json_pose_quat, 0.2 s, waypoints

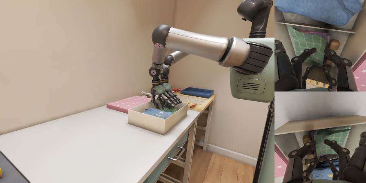R 505 -22 64, -19 10 -98, -98 -3 19, 20, tips 0 -20 145, 23 102 129, 0 18 146, -23 103 129. L 507 63 64, -19 -12 -97, 98 1 -20, 21, tips 0 20 145, 23 -101 131, 0 -18 147, -23 -103 129. Base. Camera 96 970 352, 54 -82 -19, -83 -56 5
{"right": {"position": [0.505, -0.022, 0.064], "rotation": [0.028, 0.709, -0.697, -0.104], "gripper": 0.020, "thumb": [0.000, -0.020, 0.145], "index": [0.023, 0.102, 0.129], "middle": [0.000, 0.018, 0.146], "ring": [-0.023, 0.103, 0.129]}, "left": {"position": [0.507, 0.063, 0.064], "rotation": [0.027, -0.696, -0.709, 0.111], "gripper": 0.021, "thumb": [0.000, 0.020, 0.145], "index": [0.023, -0.101, 0.131], "middle": [0.000, -0.018, 0.147], "ring": [-0.023, -0.103, 0.129]}, "base": [0.000, 0.000, 0.000]}

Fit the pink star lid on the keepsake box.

{"right": {"position": [0.504, -0.022, 0.075], "gripper": 0.021, "thumb": [0.000, -0.021, 0.145]}, "left": {"position": [0.506, 0.062, 0.077], "thumb": [0.000, 0.021, 0.145], "index": [0.023, -0.103, 0.128], "ring": [-0.023, -0.102, 0.130]}}
